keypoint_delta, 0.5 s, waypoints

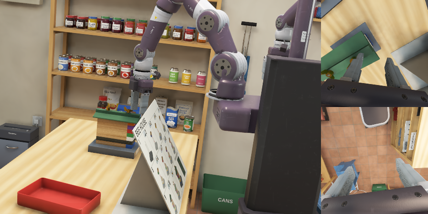R 506 254 1747, 0 100 0, -100 0 1, 94. L -44 416 1642, -1 100 -1, 62 0 -79, 50. Base. Camera 611, 2 24 97, 99 -10 0

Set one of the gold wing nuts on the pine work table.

R499500501 L474503536501499501503499502 B500500500
